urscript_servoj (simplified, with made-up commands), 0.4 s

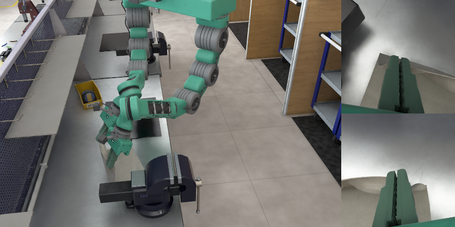R joints -43 31 28 51 111 105 22, 600 128 92, 63 -20 -75, -31 -95 0, 2. L joints 7 22 30 68 153 114 -59, 661 273 86, 45 -13 -88, -29 -96 0, 2. Torso joints 246. Base. Camera 1151 1065 922, -60 -57 -56, -67 74 -4
right: servoj([-0.7460, 0.5441, 0.4907, 0.8850, 1.9416, 1.8386, 0.3816])
right: rq_move(250)
left: servoj([0.1240, 0.3775, 0.5246, 1.1830, 2.6718, 1.9959, -1.0229])
left: rq_move(249)
set_torso([0.246])
set_base([0.000, 0.000, 0.0000])

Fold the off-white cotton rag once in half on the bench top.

right: servoj([-0.8356, 0.4080, 0.5045, 0.9745, 1.8868, 1.8521, 0.4535])
right: rq_move(255)
left: servoj([0.1733, 0.1562, 0.5549, 1.3709, 2.6968, 1.9778, -1.0224])
left: rq_move(243)
